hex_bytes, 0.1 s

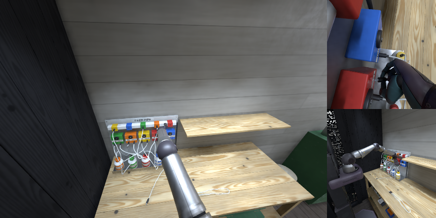R -37 781 788, -55 70 46, 77 64 -4, 0, tips 10 36 105, 19 56 108, 7 45 62, -10 44 56, -22 42 50. Base. Camera 1011, 0 47 88, 100 0 0

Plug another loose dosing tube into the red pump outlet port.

800800800800800800FFF800800800800800800800800800800800800800800800800800800
